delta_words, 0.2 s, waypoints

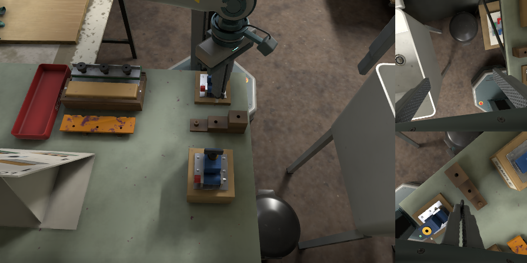R 71 519 403, 0 100 -1, -74 0 -67, 6. L 394 356 332, 0 100 0, -100 0 9, 128. Base. Camera 1451, 3 88 48, 100 -4 0

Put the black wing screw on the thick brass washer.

R up 11 away 27 ccw 32 tipleft 1 close 5 L right 0 tipaway 0 B500500500
